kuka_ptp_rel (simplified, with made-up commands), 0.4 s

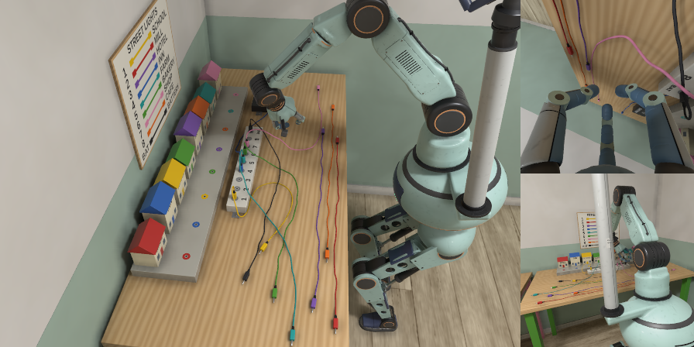R joints -1 27 102 -35 66 44, 404 -121 891, -28 -53 -80, 92 -38 -8, 29, tips 0 -22 147, 19 11 147, -20 11 147. Torso joints 211. Base. Camera 329 1078 1790, 11 -71 -69, -99 -13 -2

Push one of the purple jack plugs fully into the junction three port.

PTP_REL {A1 -2.17, A2 -1.41, A3 6.82, A4 -7.48, A5 -1.11, A6 -13.18}
GRIP(28.5)
